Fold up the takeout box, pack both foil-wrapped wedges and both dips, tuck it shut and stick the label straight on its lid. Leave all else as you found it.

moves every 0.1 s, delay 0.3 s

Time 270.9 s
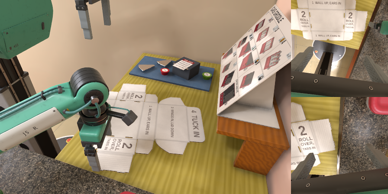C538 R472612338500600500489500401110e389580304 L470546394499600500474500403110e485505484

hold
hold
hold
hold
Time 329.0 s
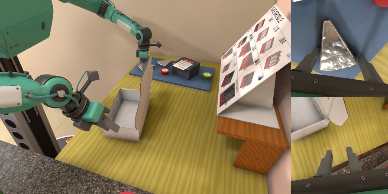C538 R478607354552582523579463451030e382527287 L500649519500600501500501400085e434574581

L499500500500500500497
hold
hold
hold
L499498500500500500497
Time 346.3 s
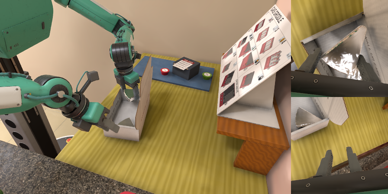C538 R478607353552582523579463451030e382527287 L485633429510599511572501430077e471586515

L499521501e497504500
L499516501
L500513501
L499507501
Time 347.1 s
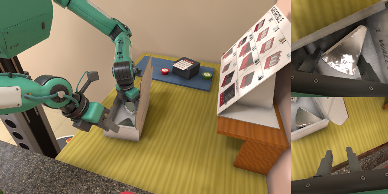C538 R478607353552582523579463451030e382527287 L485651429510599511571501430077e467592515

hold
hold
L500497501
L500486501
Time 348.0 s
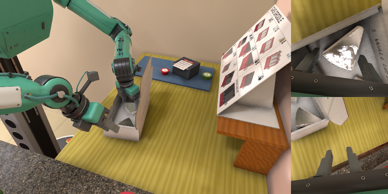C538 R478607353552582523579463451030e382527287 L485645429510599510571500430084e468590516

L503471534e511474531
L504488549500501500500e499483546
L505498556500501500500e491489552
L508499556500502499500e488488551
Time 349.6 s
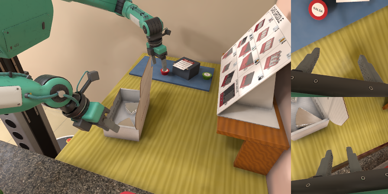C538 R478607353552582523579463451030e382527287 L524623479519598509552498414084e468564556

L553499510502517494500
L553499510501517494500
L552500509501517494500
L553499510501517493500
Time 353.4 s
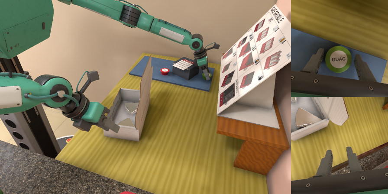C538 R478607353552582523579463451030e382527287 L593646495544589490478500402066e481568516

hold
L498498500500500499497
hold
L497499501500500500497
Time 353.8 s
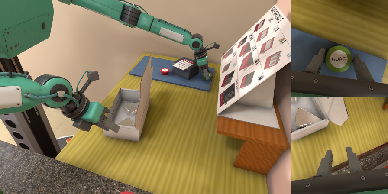C538 R478607353552582523579463451030e382527287 L593646495543590490478500402060e481568517

hold
L497498501500500500497
L498498500
hold
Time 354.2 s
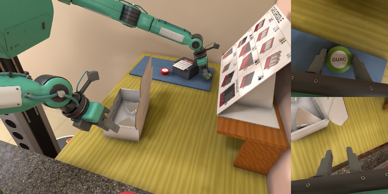C538 R478607353552582523579463451030e382527287 L593646495544589490478500402054e481568517

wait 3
L497498501
L497497501
hold
L497498501
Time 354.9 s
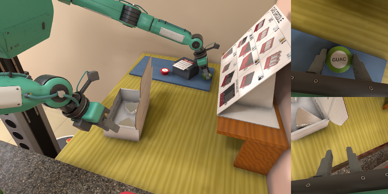C538 R478607353552582523579463451030e382527287 L593646495544589491478500402053e481568516

hold
hold
L497497501
L497493501
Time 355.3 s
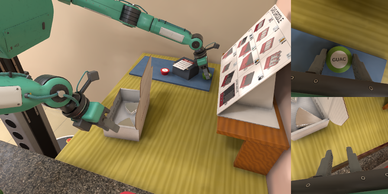C538 R478607353552582523579463451030e382527287 L593646495544589491478500402053e481568517

L497483501
L498471501
L497458501
L495451500e502480524
L481460495
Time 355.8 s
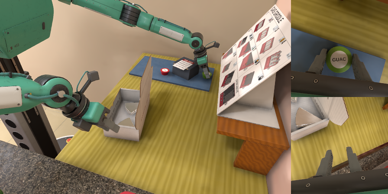C538 R478607353552582523579463451030e382527287 L593643495544589491478500402053e481567520

L464474490
L451488488
L448495487
L446500485500499501500
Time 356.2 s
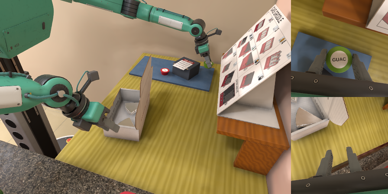C538 R478607353552582523579463451030e382527287 L590626494544589491479500402053e480561534

L446500484e486501524
L445501484e487500521
L446500484e488501518
L446501485
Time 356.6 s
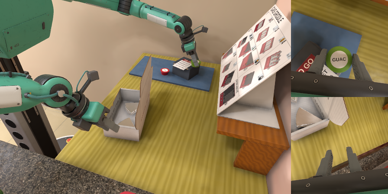C538 R478607354552582523579463451030e382527287 L569622489544589491479501402053e472561550

L446500485
L446500485
L447500484499499500500
L446500484
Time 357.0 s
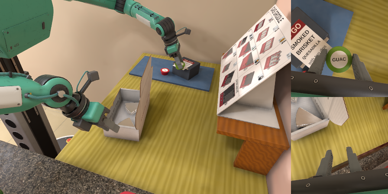C538 R478607353552582523579463451030e382527287 L547622482544589491480501402053e467561559

L447499484e496505502
L448499485e498505499
L447500485e498508497
L448500484e500510493
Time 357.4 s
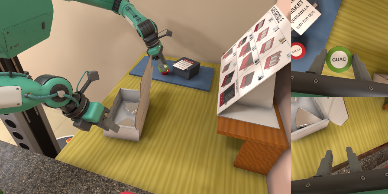C538 R478607353552582523579463451030e382527287 L525622475545589491481500402053e462564564

L450499481500499501500
L456499472
L465500463
L478500453
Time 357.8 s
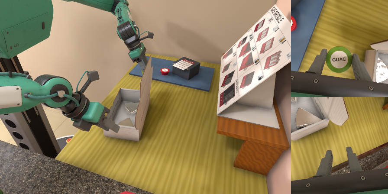C538 R478607353552582523579463451030e382527287 L503622468545589491481500402053e461567563

L489500448e519519444
L495500446e519514442
L497500447500499500500e515512443
L497500447e511511443
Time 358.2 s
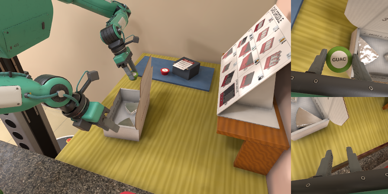C538 R478607353552582523579463451030e382527287 L488622452544589492481500402053e466576549

L498500448e508508444
L504504452e504505451
L511510459e502503459
L517514474
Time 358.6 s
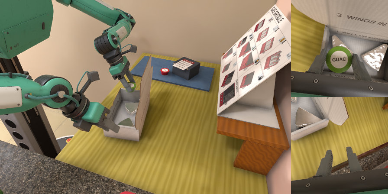C538 R478607353552582523579463451030e382527287 L487623429544590493483500402053e472582525

L518514490
L512509499
L504503502
L500499502
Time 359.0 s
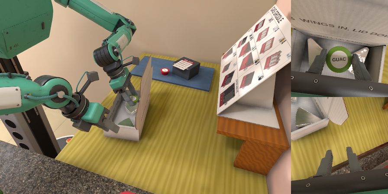C538 R478607353552582523579463451030e382527287 L492627411544590493483501402053e474583508

hold
hold
hold
L500500502
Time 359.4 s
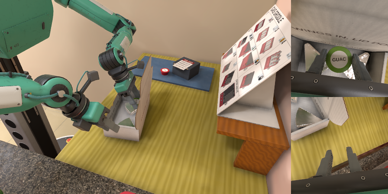C538 R478607353552582523579463451030e382527287 L495630411544590492482500402053e473584508

L501500502
L500500502
hold
hold
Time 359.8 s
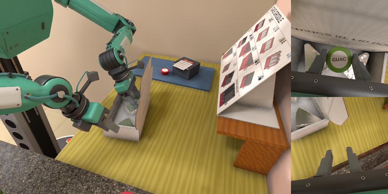C538 R478607353552582523579463451030e382527287 L495630411544590492482500402053e473584508

hold
L500509501
L501519501
L500527501
L500529501
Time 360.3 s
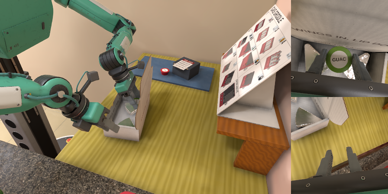C538 R478607353552582523579463451030e382527287 L495630411544590492482500402053e473584508

L499525501e495507498
L499518501e497504498
L500513501e497503498
L499512501e497504498
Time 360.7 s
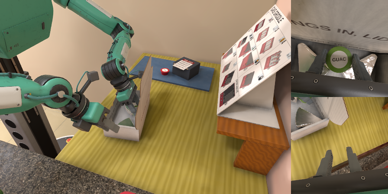C538 R478607353552582523579463451030e382527287 L496642411544590493482500402053e470588508

hold
L499502502
hold
hold
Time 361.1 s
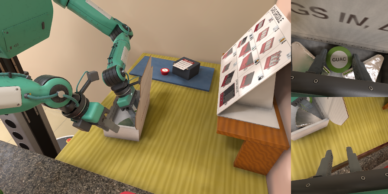C538 R478607353552582523579463451030e382527287 L496648411544590492482500402053e469589508

L499499501500500500507
hold
L499497501
L499486501
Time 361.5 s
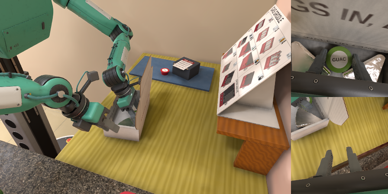C538 R478607353552582523579463451030e382527287 L496648411544590492482500402057e469590508

L498473502
L490464504
L481461507e507490504
L479465519500500501500e506490514
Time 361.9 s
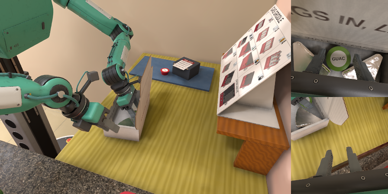C538 R478607353552582523579463451030e382527287 L496644411544590492482500402060e469589508

L484475533501500503500e503492527
L492486546501500504500e500492540
L498494552501499505500e497491547
L501499555501499506500e493490551
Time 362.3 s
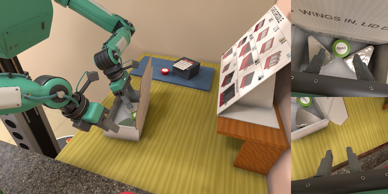C538 R478607353552582523579463451030e382527287 L489630416543590492482500402060e472585511

L501500555501500506500e490488552
L501499555501500506500e488486552
L502499554502500506500e487483549
L508499553502500506500
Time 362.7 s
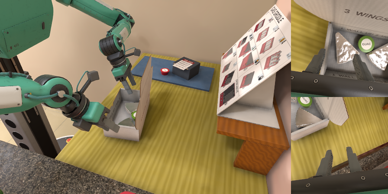C538 R478607353552582523579463451030e382527287 L488627438536593494483500401060e471582530

L514500551501500506500
L522500548501500506500
L529500543502500506500
L534500540502500506500
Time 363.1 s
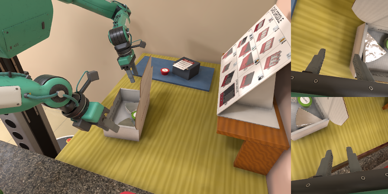C538 R478607353552582523579463451030e382527287 L490627460528596495483500402060e465575552

L536500539501500506500
L537499538501500505500e498484512
L537499538501500505500
L536500537501500505500
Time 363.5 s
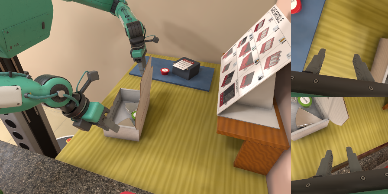C538 R478607353552582523579463451030e382527287 L502628478519598497482500402060e459567565

L536500537501500506500
L536500537502500506500
L534501535502500505500
L524507525501500503500
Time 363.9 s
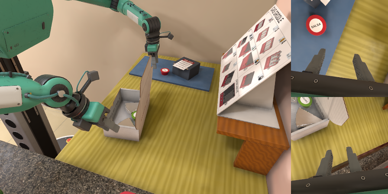C538 R478607353552582523579463451030e382527287 L518628494511599498482500402060e458561570

L513512514
L504509506
hold
L499499500
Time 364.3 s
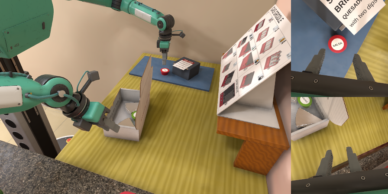C538 R478607354552582523579463451030e382527287 L531630507504600499482500402060e460560569

L499499499500500500500
hold
L499500500500500500508
L499508500
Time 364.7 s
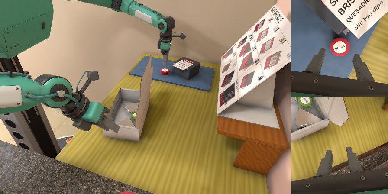C538 R478607353552582523579463451030e382527287 L531632508504600499482500402060e460561568

L499518500
L499523500
L499524500e503507493
L499522500
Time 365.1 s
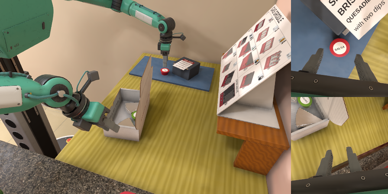C538 R478607353552582523579463451030e382527287 L531634508504600499482500402068e460561568

L499518500
L499511500
L499503500
hold
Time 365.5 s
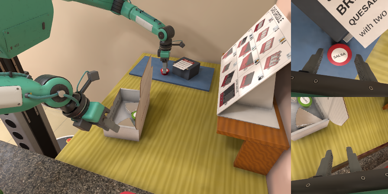C538 R478607353552582523579463451030e382528287 L531644508504600500482500402068e460565566

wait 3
L499499500
hold
hold
L499499500500500500497
hold
L499499500500500500497
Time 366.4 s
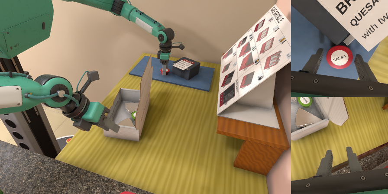C538 R478607353552582523579463451030e382527287 L531646508504600500482500402068e460566565

hold
L499499500500500500497
hold
L499499500500500500497
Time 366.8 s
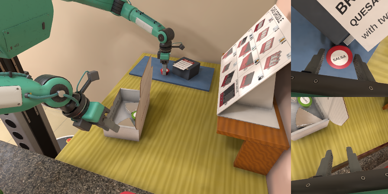C538 R478607353552582523579463451030e382527287 L531646508504600500482500402062e460566565

hold
L499499500500500500497
hold
L499499500500500500497
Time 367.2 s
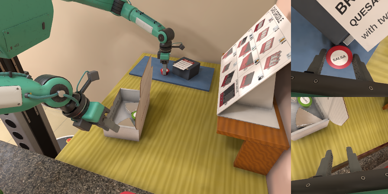C538 R478607353552582523579463451030e382527287 L531646508504600500482500402056e460566565

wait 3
L499497500
L499494500
L499483501
L498472500
L495460497
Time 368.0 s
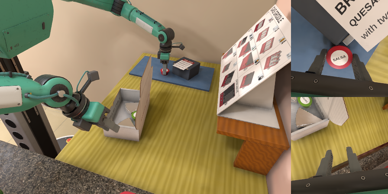C538 R478607353552582523579463451030e382527287 L531646507503600500482500402053e460566565

L490457492
L479469480
L467486468
L461497462e503504494
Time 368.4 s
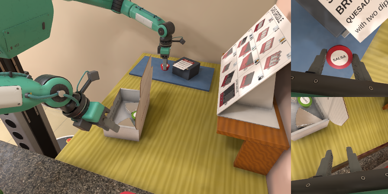C538 R478607354552582523579463451030e382527287 L531636507504600500482500402053e460562567

L460499461e505505491
L460499461
L460499462
L460498462
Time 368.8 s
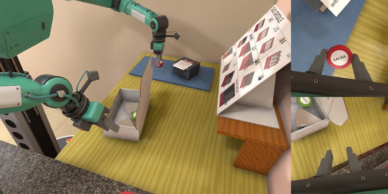C538 R478607353552582523579463451030e382527287 L519627495504600500482500402053e460561568

L461498462
L462499460
L465499458
L471499455e516513464
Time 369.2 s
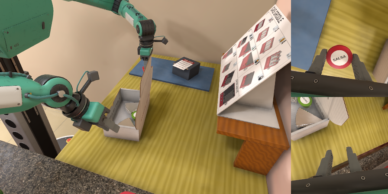C538 R478607353552582523579463451030e382527287 L503627478504600500483500402053e462565563

L476499452
L481499449
L484500447
L486500448
